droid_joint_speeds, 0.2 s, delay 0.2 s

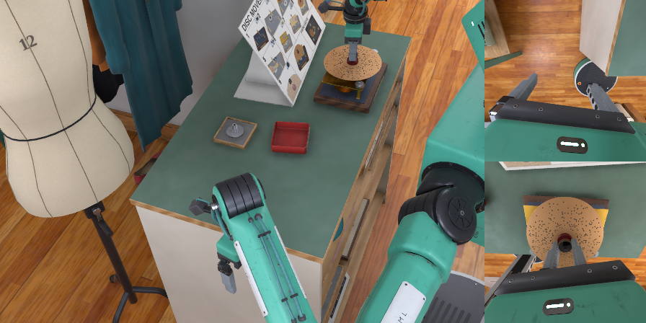R joints 104 60 -101 110 -82 89 -155, 540 -319 125, -1 0 -100, 41 -91 0, 25. L joints -51 84 79 125 104 -115 33, 348 488 224, 0 0 -100, 0 -100 0, 110. Torso joints 608. Base. Camera -75 965 1209, 44 -52 -73, -82 -57 -9

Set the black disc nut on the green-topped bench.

[0.10, -0.02, 0.08, 0.01, 0.11, 0.14, 0.11, 1.00, 0.00, 0.00, 0.00, 0.00, 0.00, 0.00, 0.00, 0.00, 0.000, 0.000, 0.000, 0.00]
